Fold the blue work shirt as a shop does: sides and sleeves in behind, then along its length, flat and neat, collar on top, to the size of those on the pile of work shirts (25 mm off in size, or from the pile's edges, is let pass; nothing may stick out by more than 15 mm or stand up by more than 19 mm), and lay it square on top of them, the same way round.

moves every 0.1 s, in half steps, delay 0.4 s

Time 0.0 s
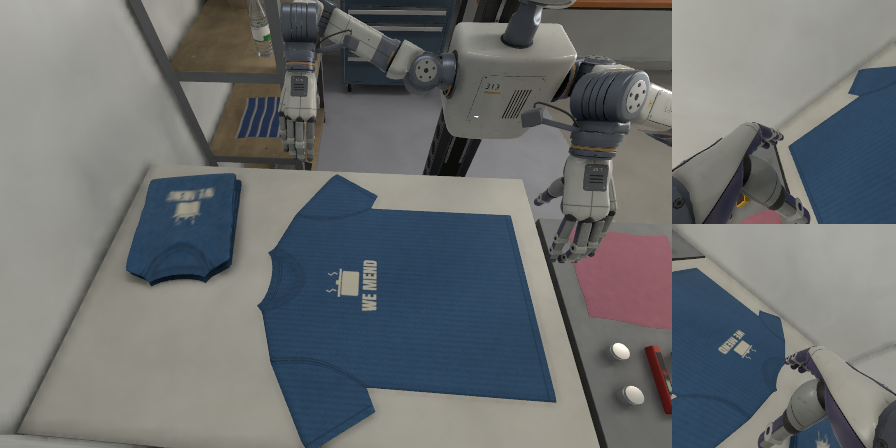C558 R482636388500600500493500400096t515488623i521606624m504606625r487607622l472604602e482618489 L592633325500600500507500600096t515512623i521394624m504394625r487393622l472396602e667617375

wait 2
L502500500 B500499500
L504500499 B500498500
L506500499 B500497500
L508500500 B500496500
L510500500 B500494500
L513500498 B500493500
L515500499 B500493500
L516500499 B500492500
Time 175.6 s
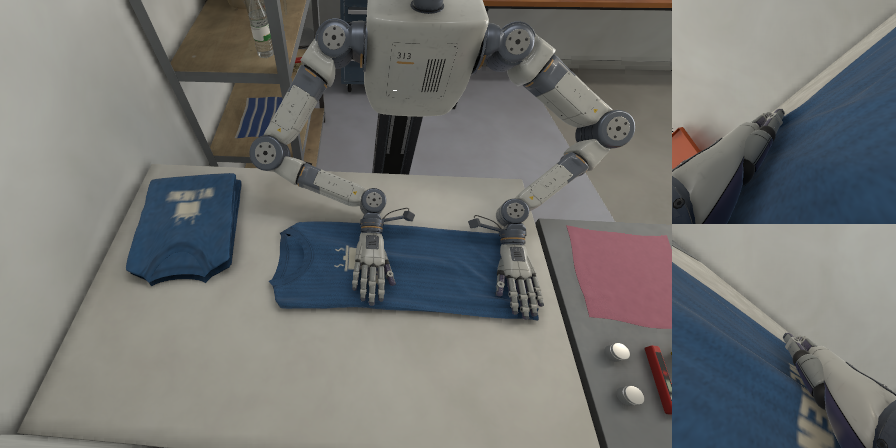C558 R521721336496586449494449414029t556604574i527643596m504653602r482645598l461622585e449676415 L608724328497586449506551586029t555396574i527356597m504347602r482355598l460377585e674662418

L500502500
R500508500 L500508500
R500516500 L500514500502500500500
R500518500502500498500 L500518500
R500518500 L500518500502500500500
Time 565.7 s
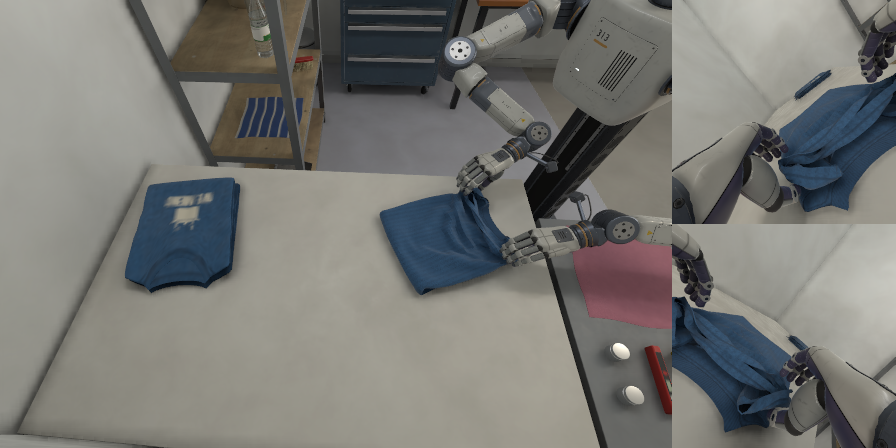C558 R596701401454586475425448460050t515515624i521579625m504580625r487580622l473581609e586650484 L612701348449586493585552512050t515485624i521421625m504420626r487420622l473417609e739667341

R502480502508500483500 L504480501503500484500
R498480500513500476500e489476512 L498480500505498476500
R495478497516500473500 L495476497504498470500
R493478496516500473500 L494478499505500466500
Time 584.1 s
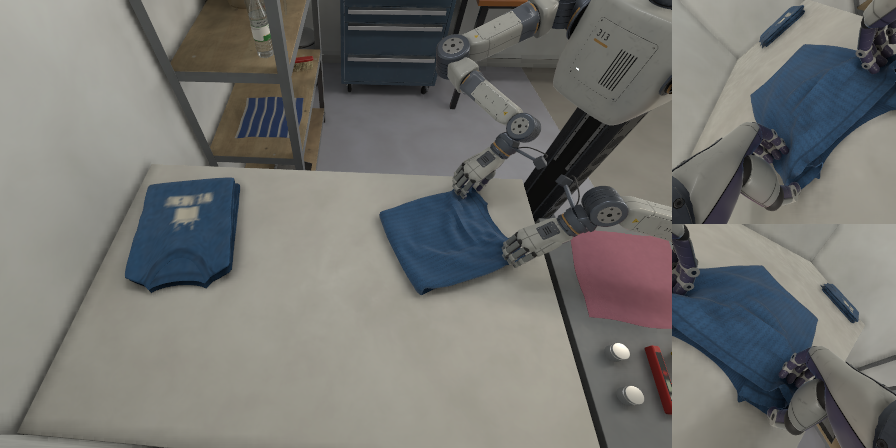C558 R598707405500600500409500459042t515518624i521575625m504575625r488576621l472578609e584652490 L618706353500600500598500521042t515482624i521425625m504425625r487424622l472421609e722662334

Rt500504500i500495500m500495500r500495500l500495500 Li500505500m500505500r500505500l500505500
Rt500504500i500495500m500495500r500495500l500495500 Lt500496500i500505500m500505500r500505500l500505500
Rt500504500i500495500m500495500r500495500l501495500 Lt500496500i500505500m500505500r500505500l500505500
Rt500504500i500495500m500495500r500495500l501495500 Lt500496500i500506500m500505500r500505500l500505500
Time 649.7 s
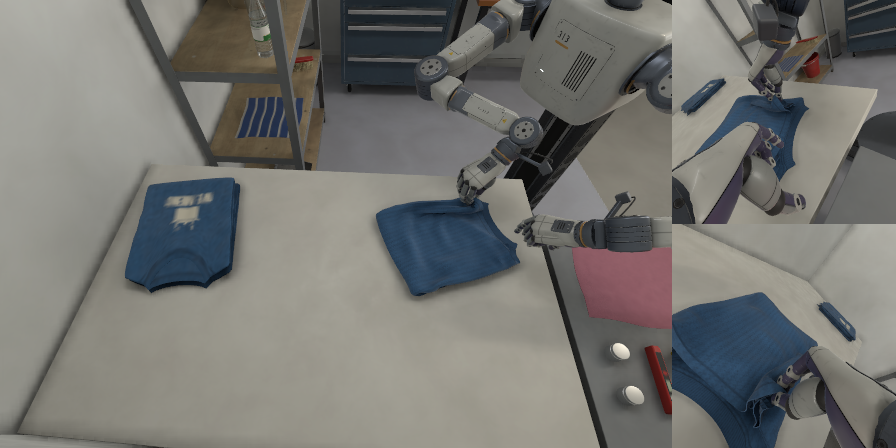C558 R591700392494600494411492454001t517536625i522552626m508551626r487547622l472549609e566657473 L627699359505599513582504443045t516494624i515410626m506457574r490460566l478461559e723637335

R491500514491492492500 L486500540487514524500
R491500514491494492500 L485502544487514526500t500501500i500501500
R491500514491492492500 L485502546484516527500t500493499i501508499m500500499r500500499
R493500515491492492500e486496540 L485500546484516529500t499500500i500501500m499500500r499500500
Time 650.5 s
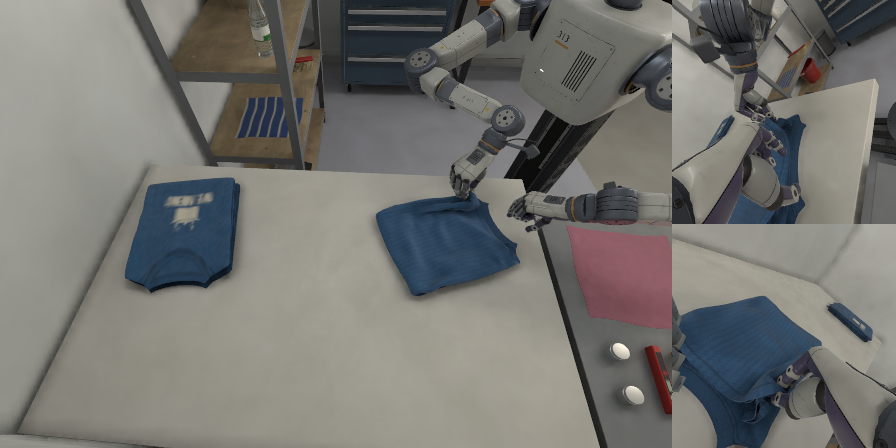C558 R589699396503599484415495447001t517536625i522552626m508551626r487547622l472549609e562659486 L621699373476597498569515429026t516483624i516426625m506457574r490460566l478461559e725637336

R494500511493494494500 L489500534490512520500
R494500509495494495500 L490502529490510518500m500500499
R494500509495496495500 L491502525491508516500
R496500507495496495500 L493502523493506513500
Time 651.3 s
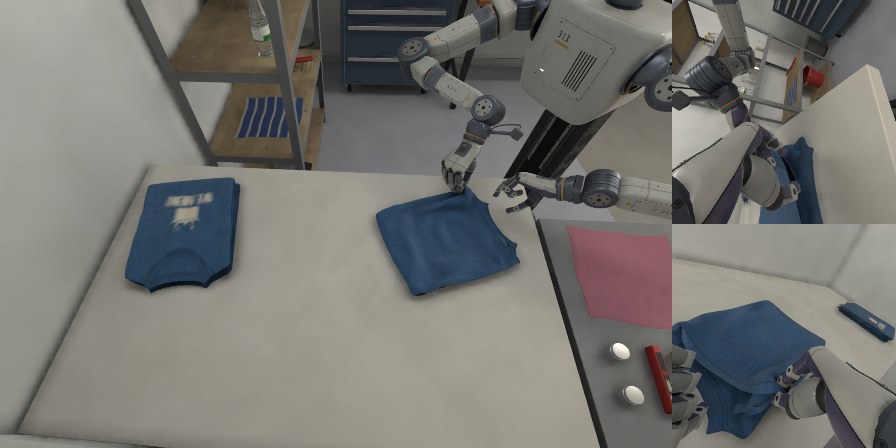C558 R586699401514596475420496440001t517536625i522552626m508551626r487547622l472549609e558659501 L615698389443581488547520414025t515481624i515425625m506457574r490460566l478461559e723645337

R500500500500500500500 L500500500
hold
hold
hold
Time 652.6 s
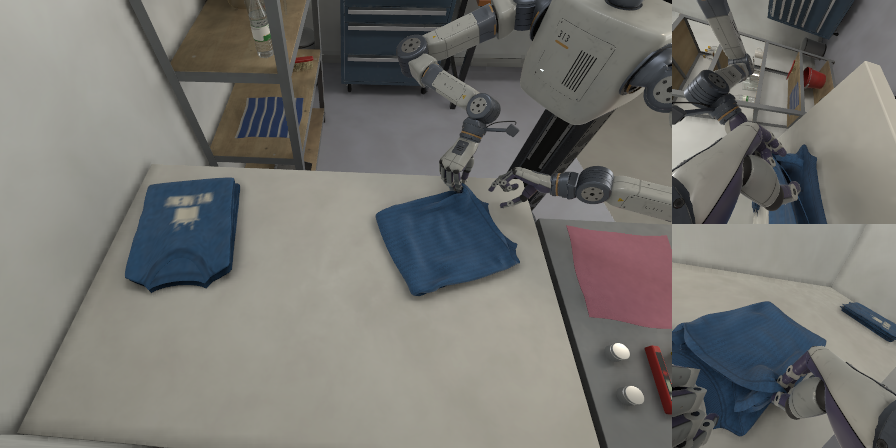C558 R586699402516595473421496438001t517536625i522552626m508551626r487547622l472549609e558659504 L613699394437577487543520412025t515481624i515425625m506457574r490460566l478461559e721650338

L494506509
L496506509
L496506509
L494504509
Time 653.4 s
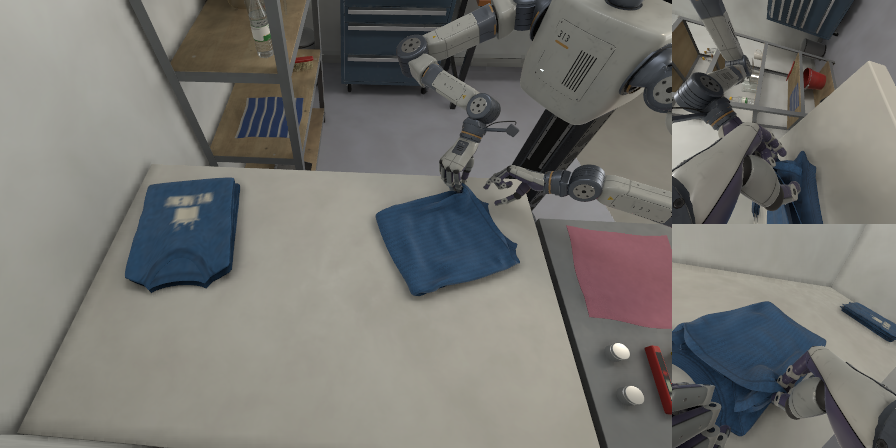C558 R586699402516595473421496438001t517536625i522552626m508551626r487547622l472549609e558659504 L610701398436576488542521411025t515481624i515425625m506457574r490460566l478461559e719657339

L493506507
L493506507
L493506505500502502500
L491506504
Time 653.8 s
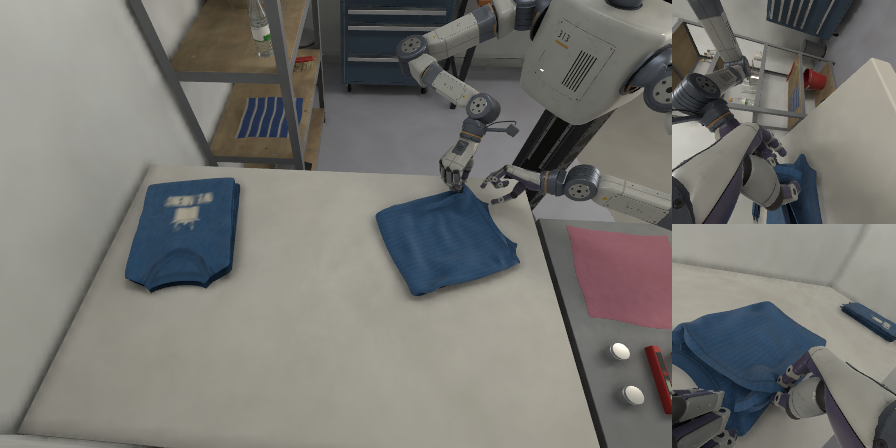C558 R586699402516595473421496438001t517536625i522552626m508551626r487547622l472549609e558659504 L609702399435575488541521411025t515481624i515425625m506457574r490460566l478461559e717660340

L491504502
L489504502
L490506500
L490506500
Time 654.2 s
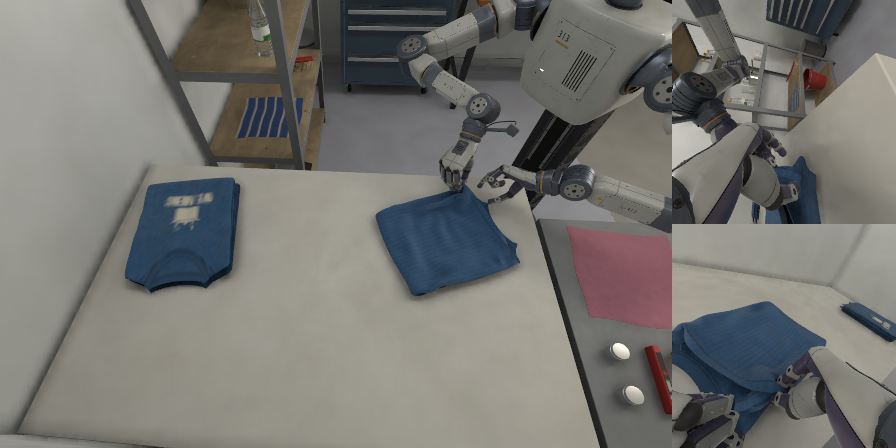C558 R586699402516595473421496438001t517536625i522552626m508551626r487547622l472549609e558659504 L607703400435575488540521411025t515481624i515425625m506457574r490460566l478461559e716663341

L490506500
L490504500
L490504500
L490504500
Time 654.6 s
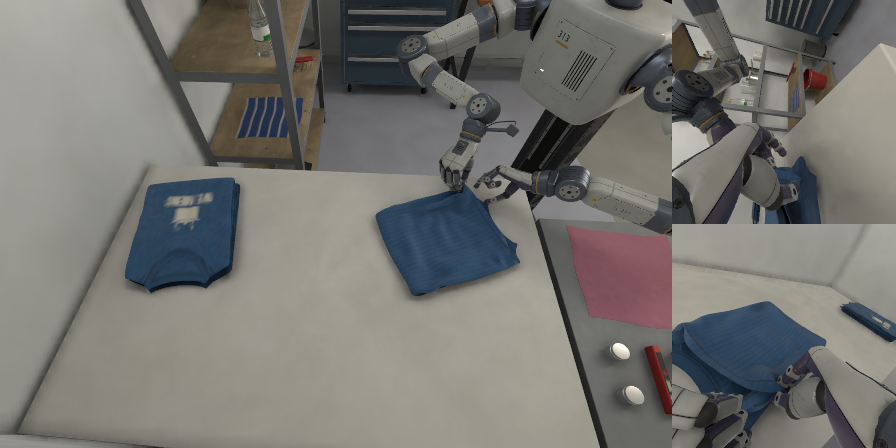C558 R586699402516595473421496438001t517536625i522552626m508551626r487547622l472549609e558659504 L605705401435575488540521411025t515481624i515425625m506457574r490460566l478461559e713666341

L490504500
L490504500
L490504498
L490504498
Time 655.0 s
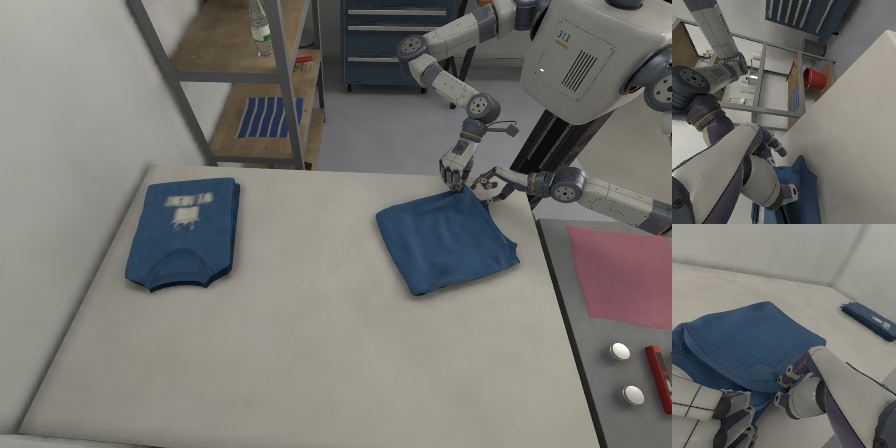C558 R586699402516595473421496438001t517536625i522552626m508551626r487547622l472549609e558659504 L602706401435575488540521411025t515481624i515425625m506457574r490460566l478461559e711667342

L488504498
L488504498
L491504496
L491504496
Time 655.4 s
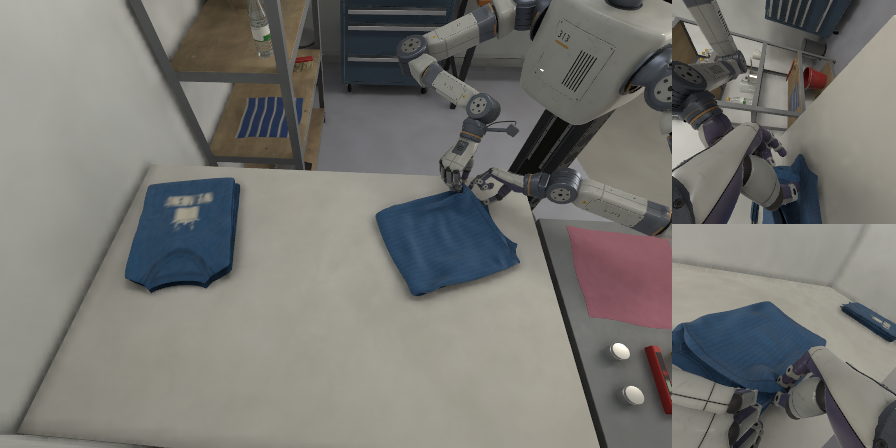C558 R586699402516595473421496438001t517536625i522552626m508551626r487547622l472549609e558659504 L601707401435575488540521411025t515481624i515425625m506457574r490460566l478461559e710668342

L493502496
hold
hold
hold
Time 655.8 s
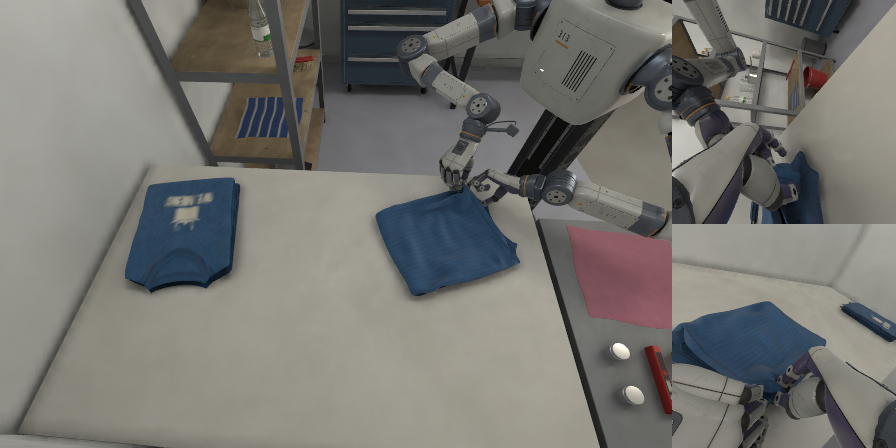C558 R586699402516595473421496438001t517536625i522552626m508551626r487547622l472549609e558659504 L598708400435575488540521411025t515481624i515425625m506457574r490460566l478461559e708670342

L498500498t500496500i500504500
L497500495
L497500495t500496500i500504500
L497500495t500497500i500504500
L497500495t500497500i500504500
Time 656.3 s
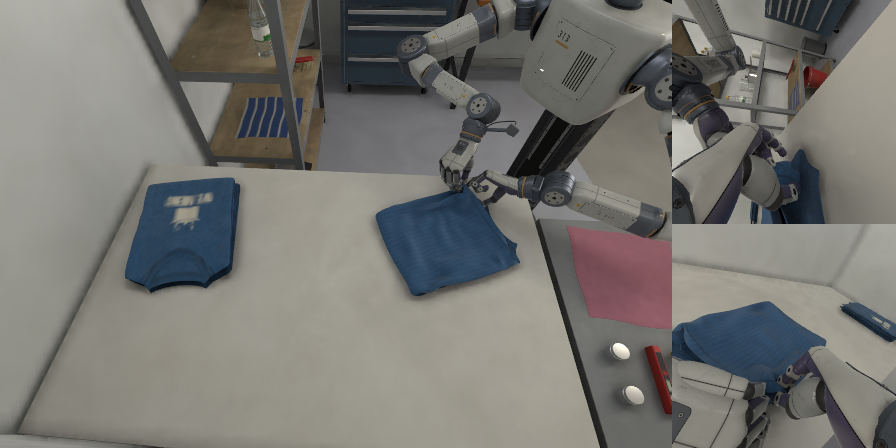C558 R586699402516595473421496438001t517536625i522552626m508551626r487547622l472549609e558659504 L597708399435575489540521411024t515481624i515426625m506457574r490460566l478461559e707669342

Lt500497500i500504500
L498500498t500497500i500504500
Lt500497500i500504500
Lt500497500i500504500
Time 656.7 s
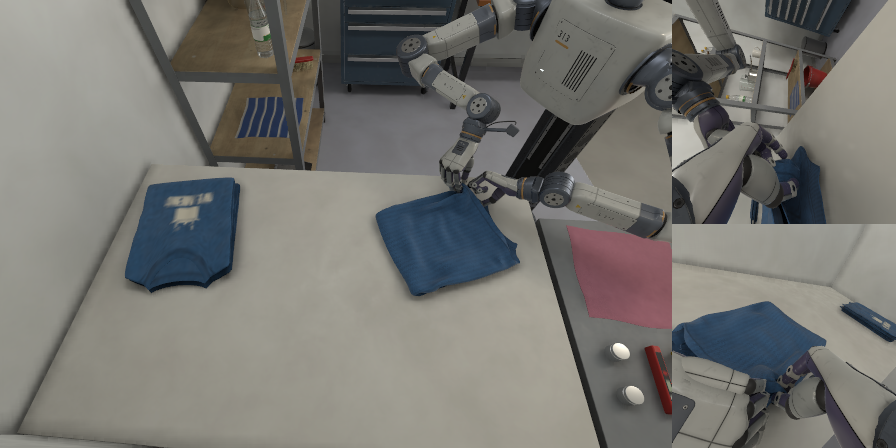C558 R586699402516595473421496438001t517536625i522552626m508551626r487547622l472549609e558659504 L596708398435575489540521411018t515477624i515431625m506457574r490460566l478461559e707669342

Lt499502500i500504500
Li500504500
Li500505500
Lt500501500i500505500
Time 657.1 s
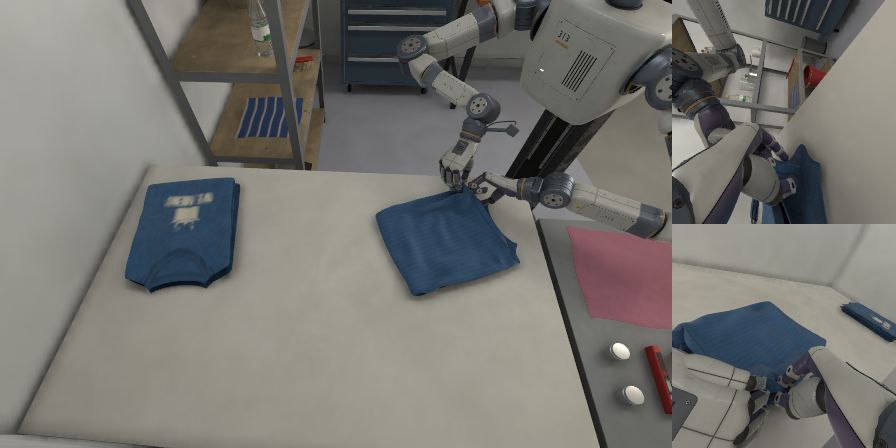C558 R586699402516595473421496438001t517536625i522552626m508551626r487547622l472549609e558659504 L596708398435575488540521411011t516473624i515436625m506457574r490460566l478461559e707669341

Li500505500
Li500505500
Li501505500
Li501506499
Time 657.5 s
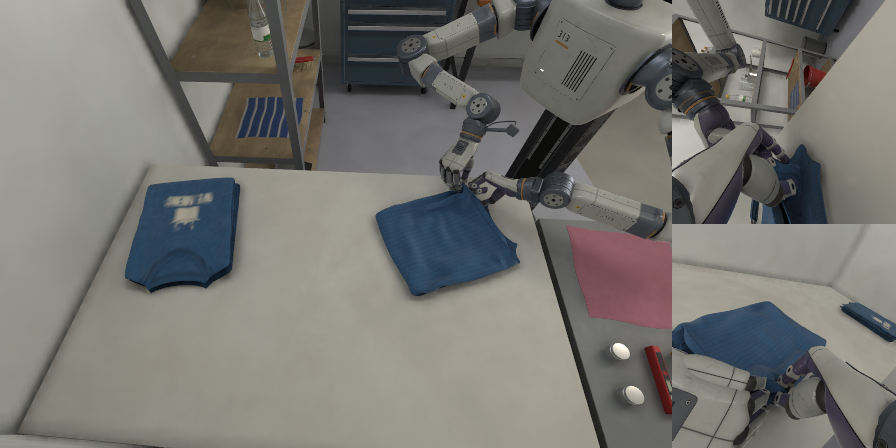C558 R586699402516595473421496438001t517536625i522552626m508551626r487547622l472549609e558659504 L596708398435575488540521411011t515475624i516441626m506457574r490460566l478461559e707669341

Li501506499
hold
Li500503499
Lt501490498i501507497r500500499
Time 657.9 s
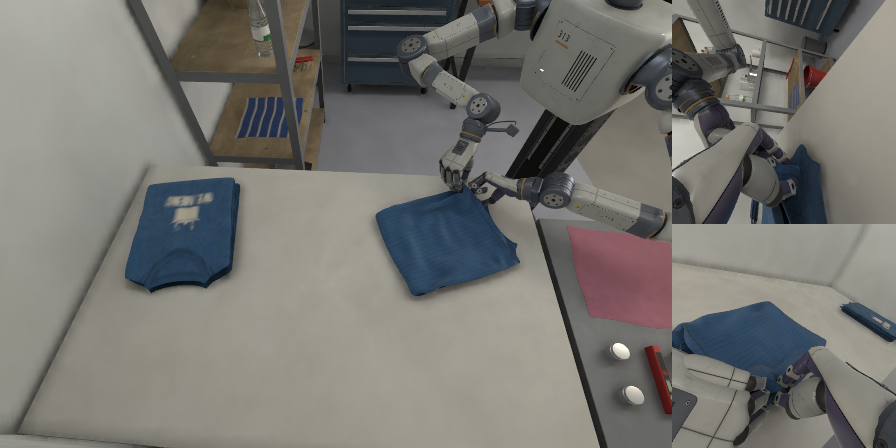C558 R586699402516595473421496438001t517536625i522552626m508551626r487547622l472549609e558659504 L596708398435575488540521411009t515475624i516446626m506457574r490460566l478461559e707669341

L502500498t502475493i504521490m500500497r500500497l501500498
L503498496t504464485i507530481
L504498493t504463483i507532478m500500497r500500497l501500497
L502496488t505460482i508533476m500500497r500500497
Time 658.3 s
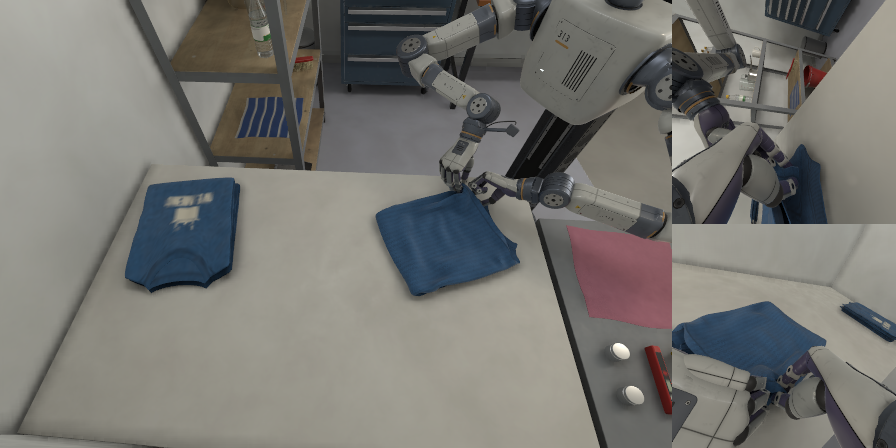C558 R586699402516595473421496438001t517536625i522552626m508551626r487547622l472549609e558659504 L596708398435575489540521411005t515475624i517452624m506457574r490460566l478461559e707669341

L503496486t505460481m500500497r500500497l500500498
L504496489t505459480i508534475m500500497r500500497l500500498
L504496493m500500497r500500497l500499498
Lm500500497r500499497l500499498
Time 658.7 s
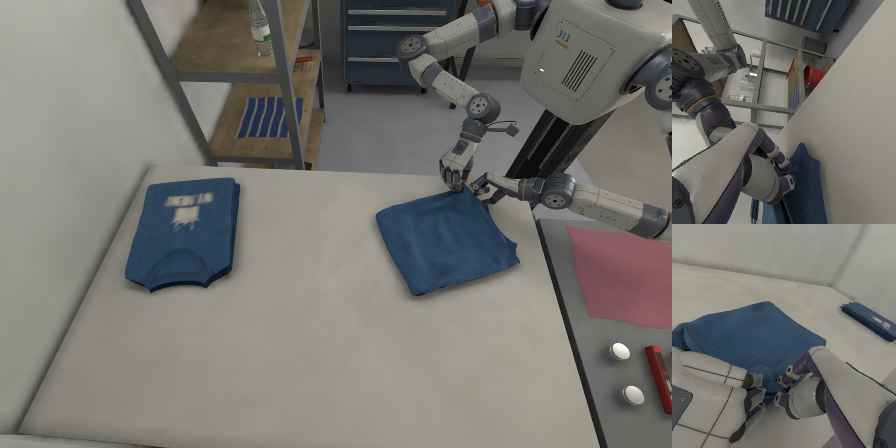C558 R586699402516595473421496438001t517536625i522552626m508551626r487547622l472549609e558659504 L597707397435575489540521411000t515470624i518456623m506457570r490460563l479460556e707668341

Lt505459480m500500497l500499498
Lr500499498l500499498
Lm500499498r500499499
Ll500499499
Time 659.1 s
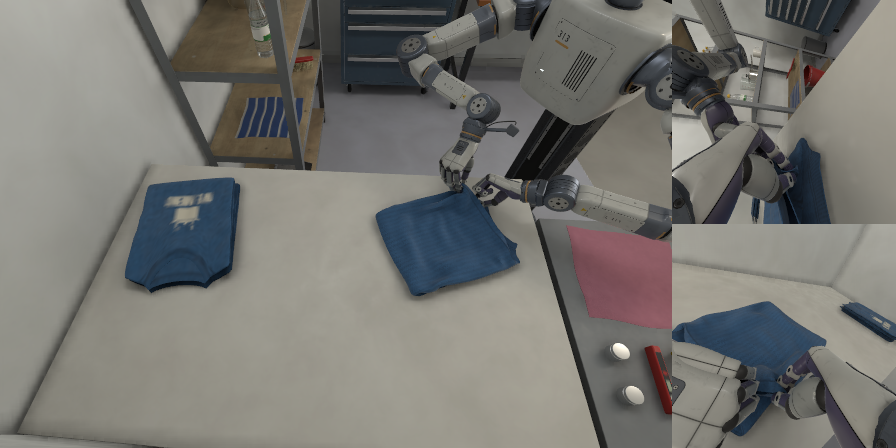C558 R586699402516595473421496438001t517536625i522552626m508551626r487547622l472549609e558659504 L597706395435575489540521411000t515469624i518455624m506457566r490460559l479460553e708665339

Lm500499499r499499499
Lr499499499
Lr500499499
Lr500498499
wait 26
Rt502536482i497479490m497489494
Rt501529488i498483493m497492496
Rt500521492i498487495m497494496
Rt500517494i501489496m498495497
Rt501514496i503490497m499496498
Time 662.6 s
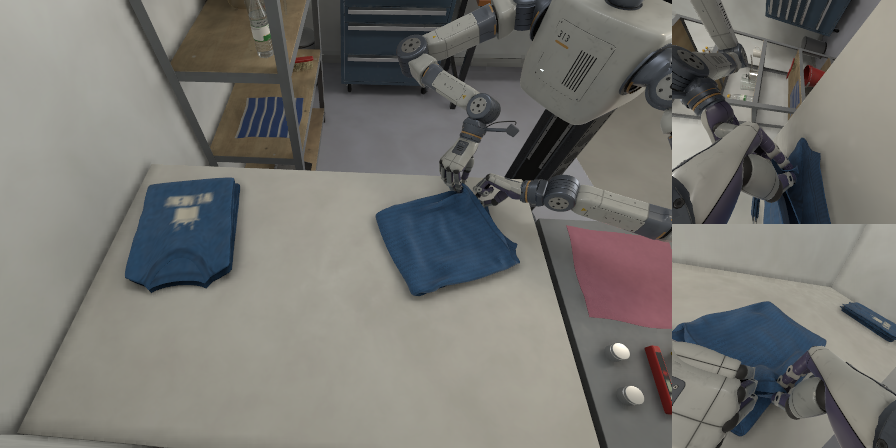C558 R586699402516595473421496438001t517536625i522552626m508551626r487547622l472549609e558659504 L597706395435575488540521411000t515468624i518455624m506455563r490457556l478458551e708665339

Rt500511496i500492497
Rt499510497m500497499
Rt499510497i500494498
Rt499510498i500496499
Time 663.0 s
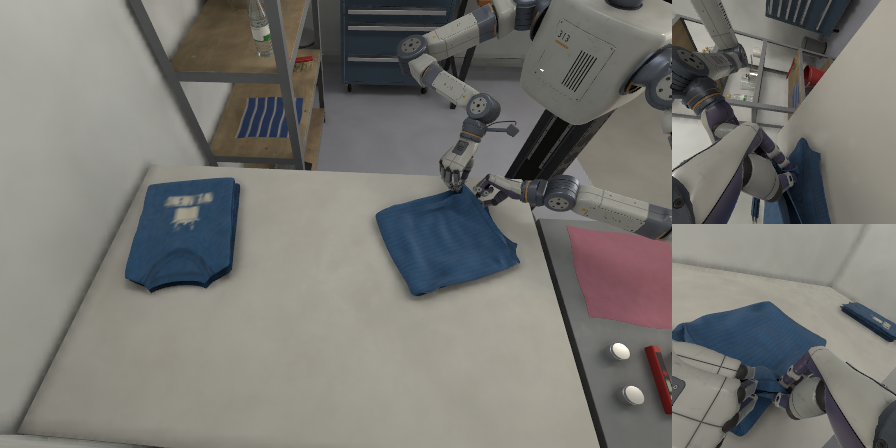C558 R586699402516595473421496438001t516536625i521553626m504550626r487547622l472549609e558659504 L597706395435575488540521411000t515468624i518455624m506455563r490457556l478458551e708665339

hold
Rt499509498
L500500498
R500502502502502500500
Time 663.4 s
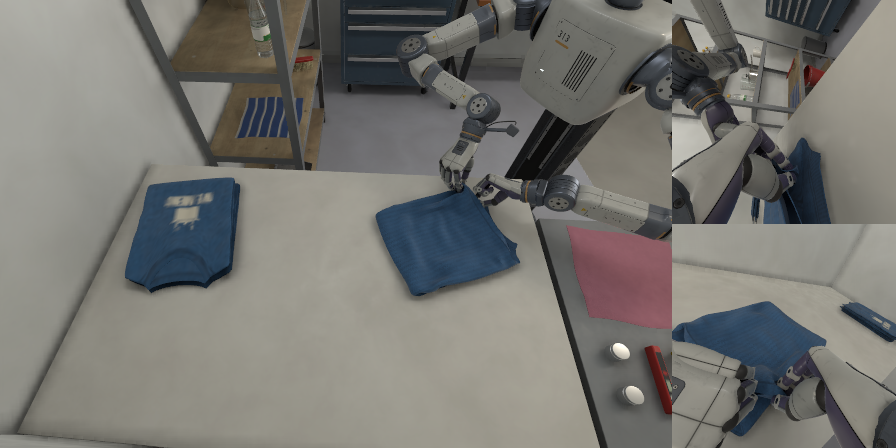C558 R586699402516595473421496438002t516533626i521550626m503550626r487547622l472549609e558659504 L597706395435575489540521411000t515468624i518455624m506455563r490457556l478458551e708665339

L498500498
R502502502502502502500 L499500496
R501502504502502502500 L499500496502498500500
R501502504502502502500 L499500494
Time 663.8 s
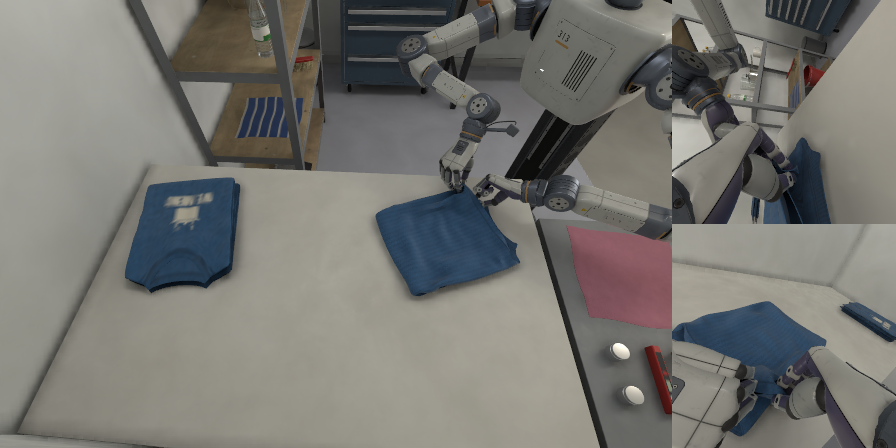C558 R586699402516595474421497439002t516534626i521552626m503550626r487547622l472549609e558659504 L598706395435575489540521411000t515468624i518455624m506455563r490457556l478458551e708665339

R499502506502502502500 L501500494502498498500
R499502506504504501500 L501498494
R499504506504504501500t499508498 L499498494502500498500
R499502504504504503500 L499500494
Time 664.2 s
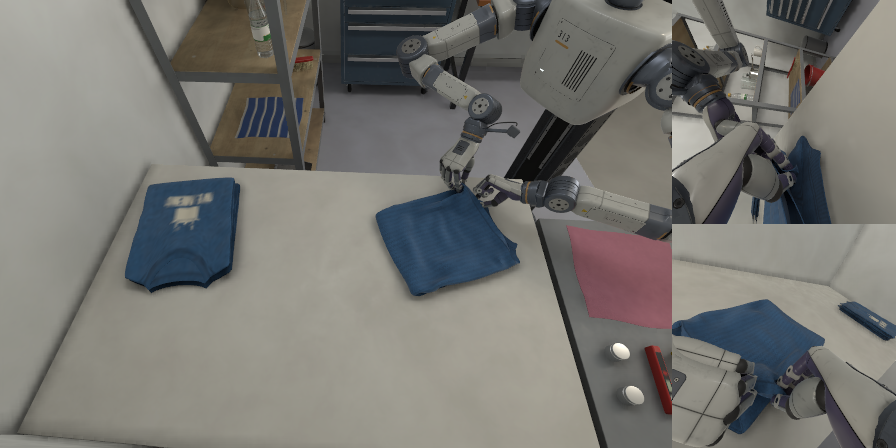C558 R586700403515596475420496440002t516534626i521552626m503550626r487547622l472549609e558659504 L597706394435575489541522411000t515468624i518455624m506455563r490457556l478458551e709664339

R499502504 L499500494502498500500
R499502506502502502500 L499500494
R499502506502504502500 L501500494502498498500
R499502504
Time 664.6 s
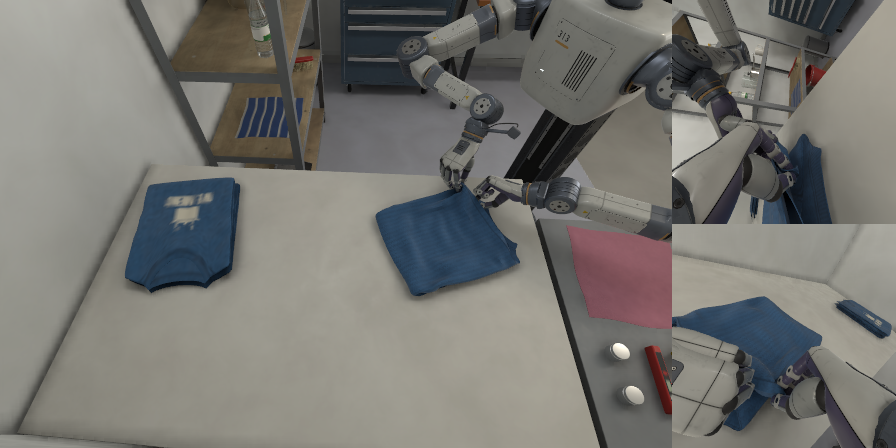C558 R586700404513596476419497442002t516534626i521552626m503550626r487547622l472549609e558659503 L597706393436576490541523412000t515468624i518454624m506455563r490457556l478458551e709663339

R501502504502502500500 L499500496
hold
R500500502502500500500 L500500498
hold
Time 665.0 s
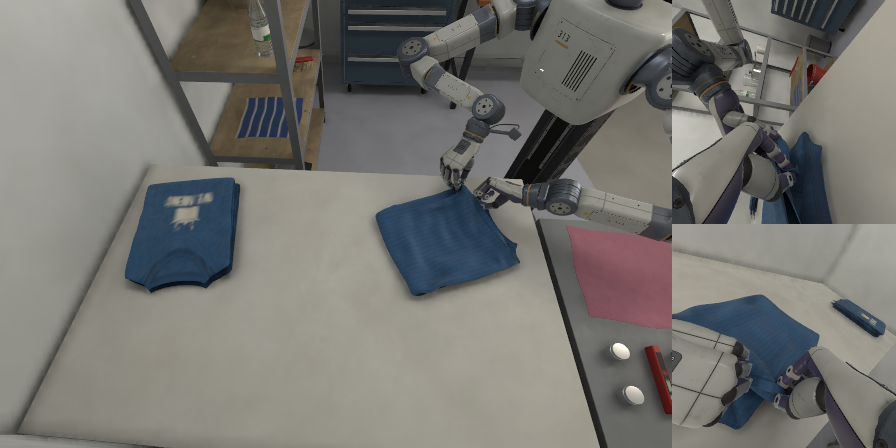C558 R586701405511597477418496444001t516534626i521551626m503549626r487547622l472549609e558660502 L597706392436576490542524413000t515468624i518454624m506455563r490457556l478458551e709662338

hold
hold
hold
hold
hold
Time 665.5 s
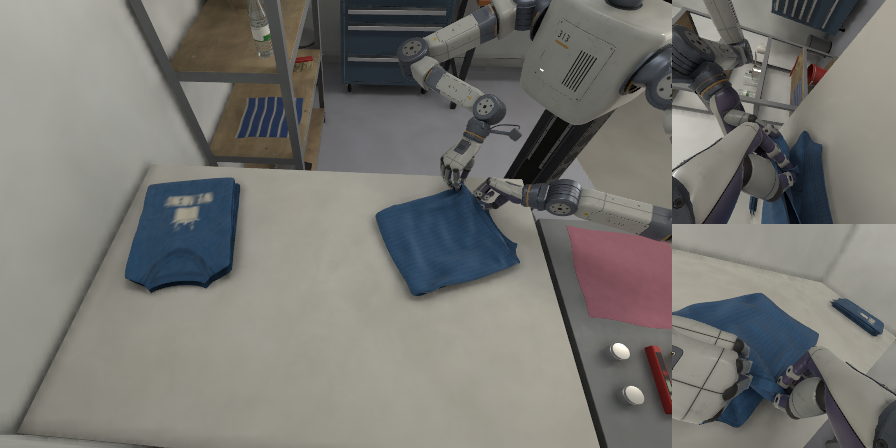C558 R586701405510597478417496444001t516534626i521551626m503549626r487547622l472549609e558660502 L597706392436576490542524413000t515468624i518454624m506455563r490457556l478458551e709662338

L500500498
L501500496
L501500494502498500500
L504502493
L504502493502498500500
L502500490
L502500490502498500500
L502502490t506460480
L502502490502498500500
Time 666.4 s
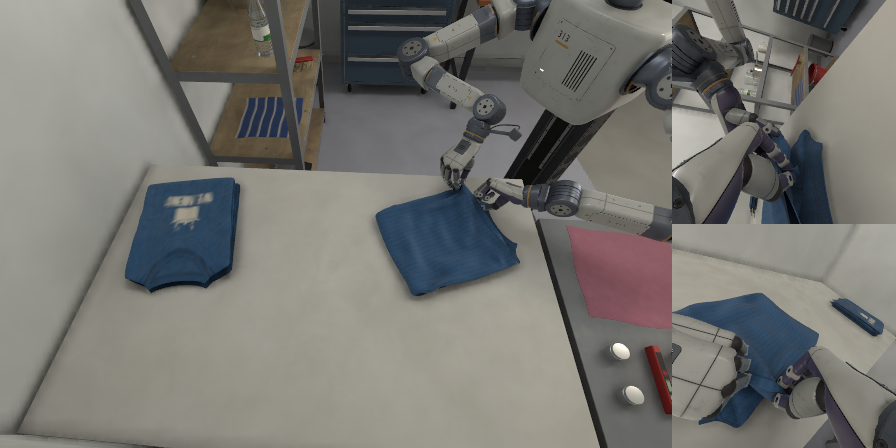C558 R586701405510597478417496444000t517535626i521551626m504548625r487547622l472549609e558660502 L597706390436576490543525413000t514467624i518454624m506455563r490457556l478458551e710661338

L502502490
L504502491502498500500
L502500490
L502500492500498502500
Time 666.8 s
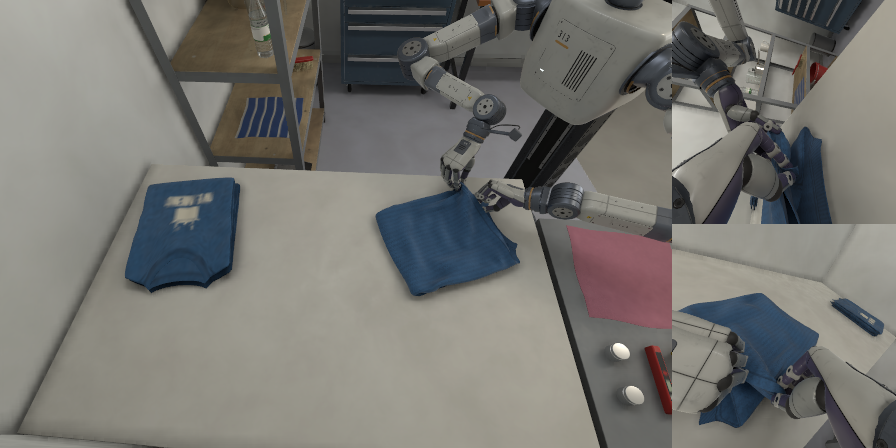C558 R586701405510597478417496444000t517535626i521552626m504548625r487547622l472549609e558660502 L597706389436576491544526414000t514467624i517453624m506455563r490457556l478458551e710660338

L501500496
hold
hold
hold
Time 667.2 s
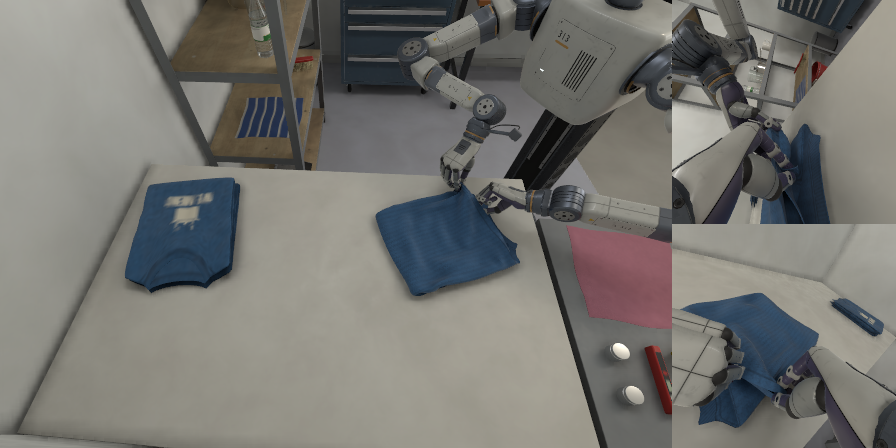C558 R586701405510597478417496444000t516536626i521551626m504548625r487547622l472549609e558660502 L598706387436576491545527415000t514466624i517453624m506455563r490457556l478458551e711659337

L500500498
L501500496502498500500
L501500494
L501500494
L502500492
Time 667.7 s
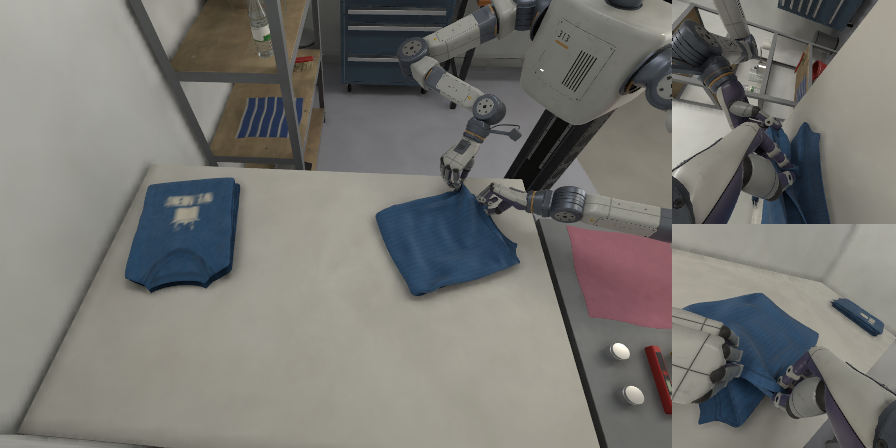C558 R586701405511597478417496444000t516536626i521551626m504548625r487547622l472549609e558660502 L598706387435575490545528415000t514466624i517453624m506455563r490457556l478458551e711658337

L504502493500498500500
L504502491502498500500
L504500491502498500500
L502500488
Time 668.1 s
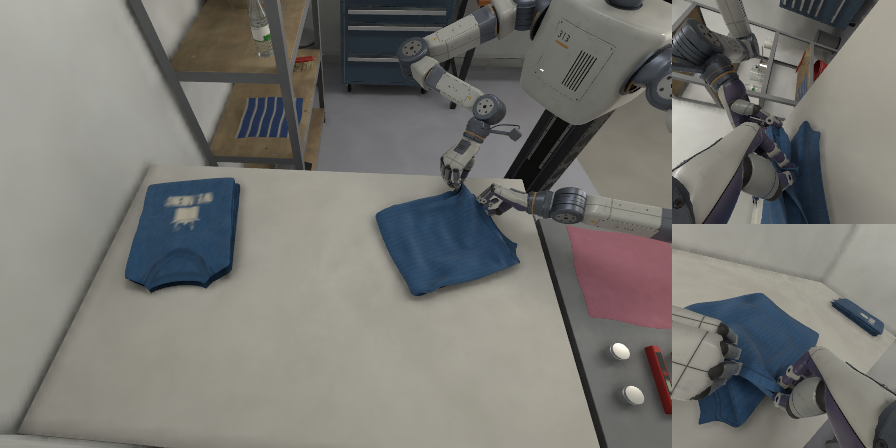C558 R586701405511597478417496444000t516536626i521551626m504548625r487547622l472549609e558660502 L598706386435575490546529416000t514466624i517453624m506455563r490457556l478458551e712658337

L502502490502498500500
L502502490
L502500490500498500500
L502500490500498500500
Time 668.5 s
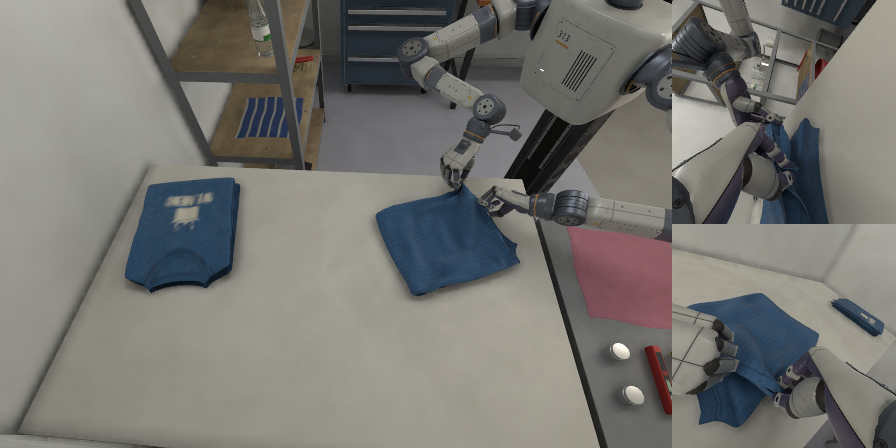C558 R586701405511597478417496444000t516536625i522552626m504548625r487547622l472549609e558660502 L599706384435575490547530417000t514466624i517453624m506455563r490457556l478458551e713656337

L504502491i509538474
Lt508465481
L501502494500498500500t509468482
L500500498t512477487i505522482
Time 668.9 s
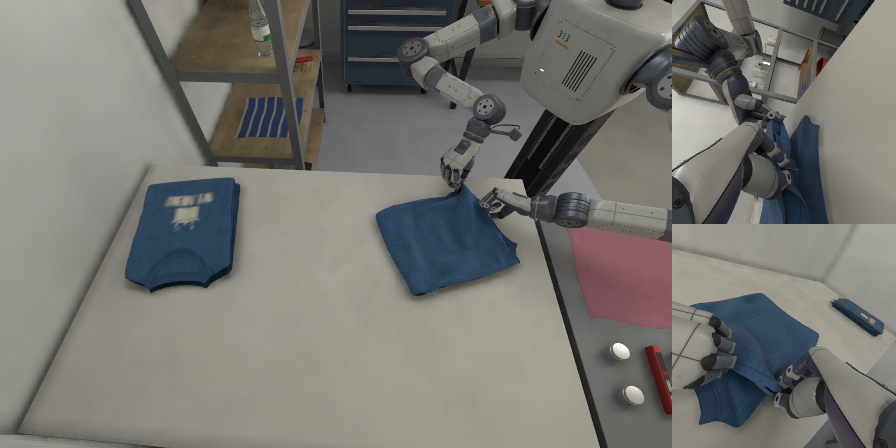C558 R586701405511597478417496444000t517536625i522552626m504548625r487547622l472549609e558660502 L599706383435575490547531417000t511462623i517452625m506455563r490457556l478458551e713655336

Lt508491496i503513489
hold
Li502510492
hold
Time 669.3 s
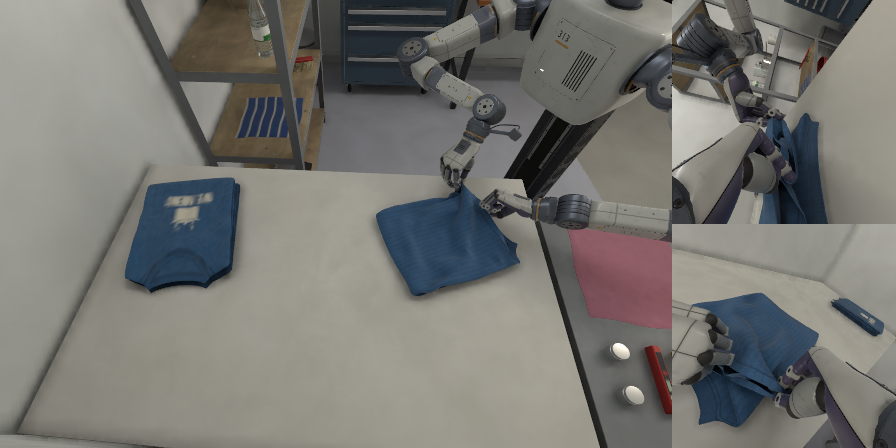C558 R586701405511597478417496444000t516537625i521551626m504548625r487547622l472549609e558660502 L599706382435575490548531418000t511440612i521473614m506454562r490457556l478458551e714654336

hold
Li503512490
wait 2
L502498500t506497499i502507494m500502500r500501501
Lt503510505i498490505m500502503r500502504l501502502
L502498500t500525509i495470511m500504506r500502507l501502506
Lt498529509i493458513m500504507r500502508l501502507
L500498500t500526508i494463512m500501507r500500504
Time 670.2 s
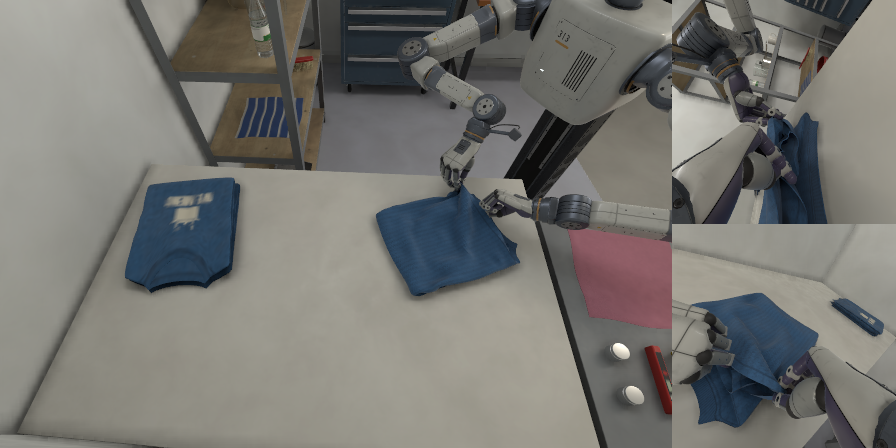C558 R586701405511597478417496444000t515537625i521551626m504548625r487547622l472549609e558660502 L599706381435575490548531418000t513439613i522474613m506453564r490457556l478458551e714654336

L502496500t503518505i496475507m500500502r500500502l500501503
Lt505508502m500500502r500500502
L502498502t504505500i500503499m500500501
Lt503497499i501511498m500499499r500500499l500499498
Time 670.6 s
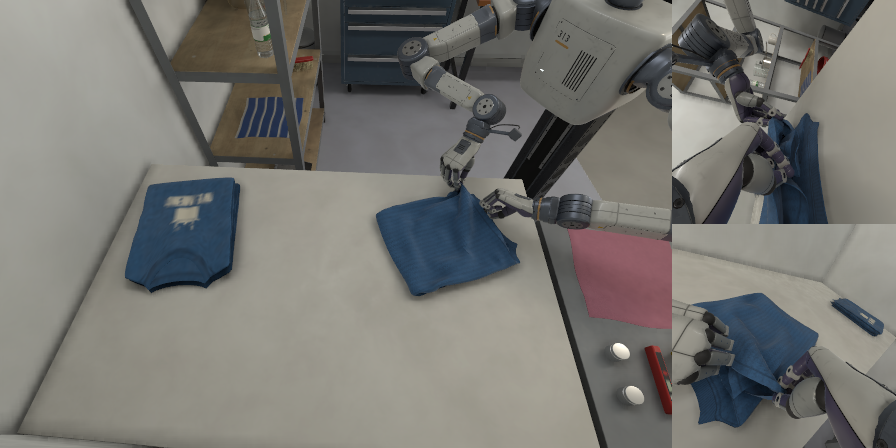C558 R586701405511597478417496444000t515537625i521551626m504548625r487547622l472549609e558660502 L600706382435575490548531418000t508454619i519458618m506457570r490459563l479460557e714654336

Lt502493498i502512497m500500497r500500497l501500497
Lt501495499i501506499m500500497l501500497
Lt500499500m500500497r500500497l501500498
Lt500503501i499497501m500500497r500500497l500500498
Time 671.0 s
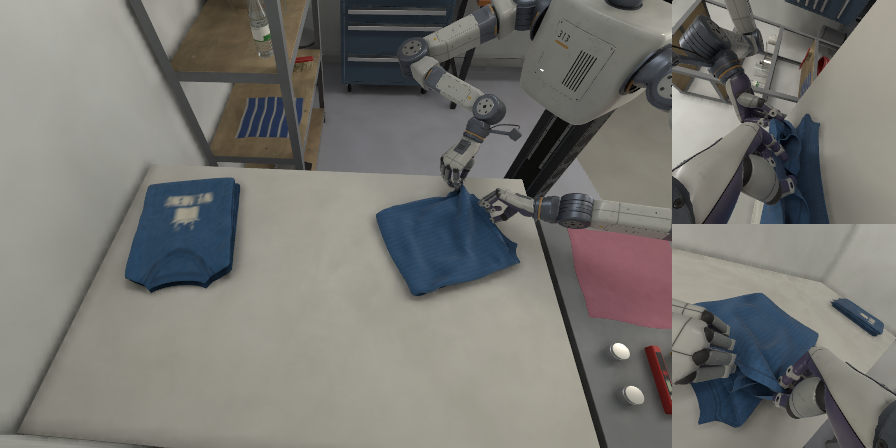C558 R586701405511597478417496444000t515537625i521551626m504548625r487547622l472549609e558660502 L600705382435575490548531418011t515473624i515437625m506457573r490460566l479461559e715653336

L500500502498502500500i499497501r500499498l500499498
L499500506496504499500l500499499
L498502508496504499500t500502501i500498501m500500501r500500501l500500501
L498502510494504501500m500500502r500500502l500500502
